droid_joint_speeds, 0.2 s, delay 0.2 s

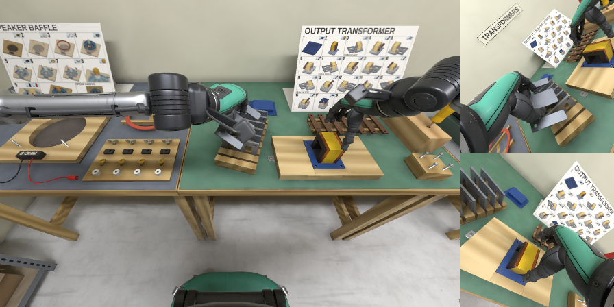R joints 44 76 -32 124 58 -71 42, 494 -296 122, 1 0 -100, 100 2 1, 90, tips 15 -6 125, 21 99 125, 4 99 126, -12 100 122, -27 97 106. L joints 100 44 -93 128 37 -58 68, 482 -19 167, 32 -16 -93, -78 51 -36, 20, tips 15 -23 125, 15 -71 125, 6 -45 63, -10 -43 56, -22 -42 51. Torso joints 223. Base. Head 0 42. Camera 147 0 448, 63 0 -77, 0 -100 0

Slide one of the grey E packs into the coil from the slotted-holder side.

[0.04, -0.06, -0.01, 0.01, -0.04, -0.07, 0.01, 0.06, 0.000, 0.000, 0.000, 0.000, 0.000, 0.000, 0.000, 0.000, 0.000, 0.000, 0.000, 0.000, 0.000, 0.000, 0.000, -0.01, 0.05, 0.00, 0.02, 0.00, 0.04, -0.01, 0.95, 0.000, -0.020, -0.005, 0.003, 0.014, -0.002, 0.000, 0.000, 0.000, 0.000, 0.000, 0.000, 0.000, 0.000, 0.000, 0.000, 0.002, -0.155, 0.00, 0.00, 0.00]
